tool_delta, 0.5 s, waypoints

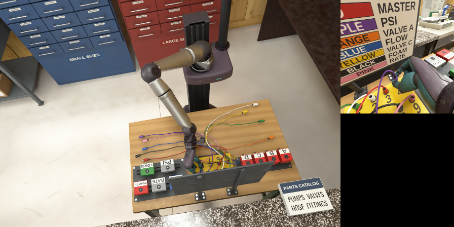R 9 1265 370, 49 75 -44, -62 -5 -79, 3, tips 15 34 124, 16 59 126, 7 45 63, -10 43 56, -22 42 51. Base. Camera 1408, -10 86 50, 99 12 0

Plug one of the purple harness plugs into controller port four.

R476513533501502499497t502509498i501491498m500500500r500500500l500500500 B500500500
